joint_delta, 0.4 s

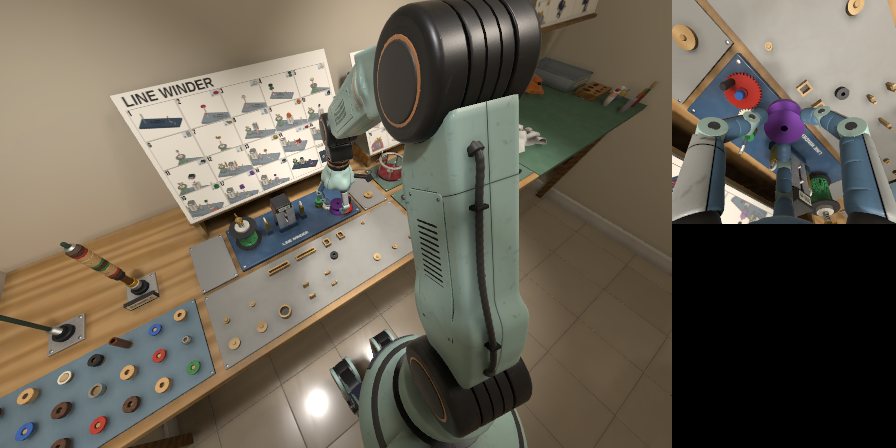R joints 12 20 104 2 47 -124, 450 -98 120, 0 0 -100, -35 94 0, 43, tips 0 -29 146, 26 15 146, -27 15 146. Torso joints 246. Base. Camera 37 171 669, 50 -32 -80, -53 -85 0

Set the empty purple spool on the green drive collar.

R472606276493614535485t500505498i493496498m506496498
